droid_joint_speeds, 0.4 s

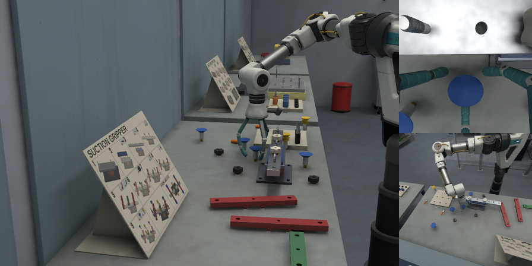R joints 76 101 -106 111 -99 62 157, 270 -498 29, -1 0 -100, 83 56 -1, 64, tips 0 -39 199, 33 19 200, -33 19 199. Torso joints 456. Base. Camera 907 1117 603, -24 -93 -27, -97 25 0

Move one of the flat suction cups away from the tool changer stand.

[0.00, 0.00, 0.00, 0.00, 0.00, 0.00, 0.00, 0.73, 0.000, 0.028, 0.000, -0.026, -0.015, 0.000, 0.026, -0.013, 0.000, 0.000, 0.000, 0.000, 0.000]
